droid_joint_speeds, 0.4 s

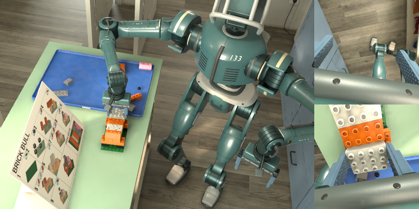R joints 81 60 -86 109 -95 89 20, 427 -277 93, -2 0 -100, 48 -88 -1, 62. L joints 108 64 -97 103 100 -97 39, 441 329 220, 0 0 -100, 0 -100 0, 110. Torso joints 366. Base. Camera 1268 391 1335, -59 -34 -74, -56 82 8

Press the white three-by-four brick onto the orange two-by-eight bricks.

[-0.02, -0.02, -0.01, -0.03, -0.02, -0.02, -0.01, 0.52, 0.00, 0.00, 0.00, 0.00, 0.00, 0.00, 0.00, 0.00, 0.000, 0.000, 0.000, 0.000]
